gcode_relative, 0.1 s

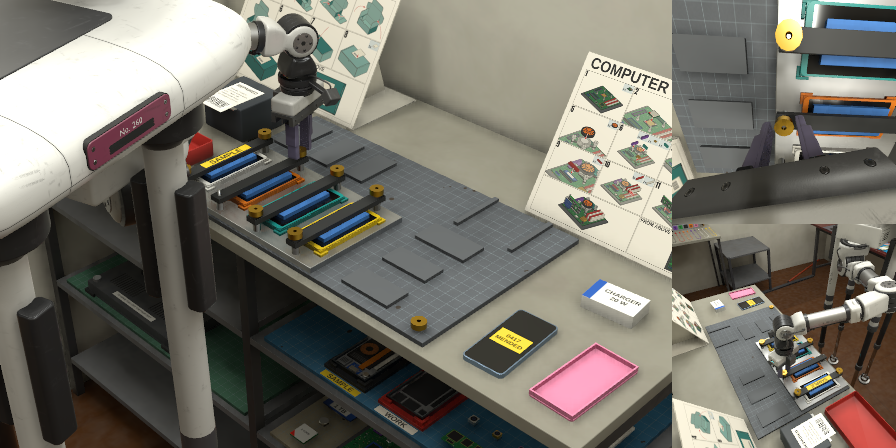R 780 83 920, 0 0 -100, -100 1 0, 32. Base. Camera -774 -891 1929, 73 42 -54, 49 -87 -2

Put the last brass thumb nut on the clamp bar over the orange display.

G91 G1 X-4.0 Y-5.2 Z6.6 A0.0 B0.0 C0.7 S32.2
